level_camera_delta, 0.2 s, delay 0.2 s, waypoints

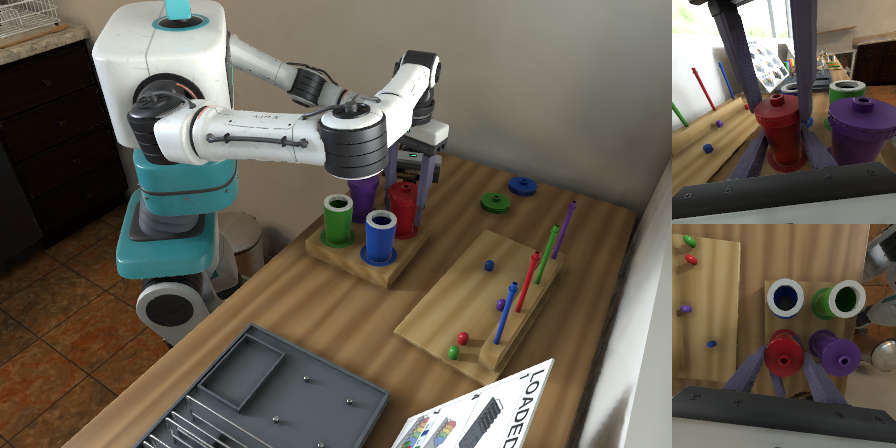R 148 595 864, 0 100 0, -76 0 65, 68. L 146 654 858, -21 31 -92, -97 0 23, 55. Base. Camera 1578, 0 62 79, 100 -1 0

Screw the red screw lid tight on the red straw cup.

R500499500500500500490 L500500501500499500490 B500500500
